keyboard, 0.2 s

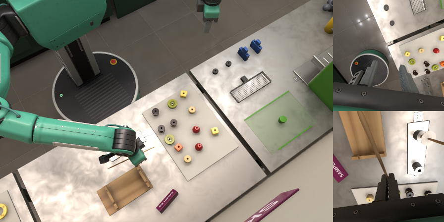R -93 1027 250, 11 99 4, -60 3 80, 3. L 160 814 687, -1 100 0, 0 0 -100, 45. Base. Camera 1936, 2 92 39, 100 -2 0

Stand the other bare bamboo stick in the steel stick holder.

R> d3 r6 w16 k5 q1 j7 x3 L> w1 e23
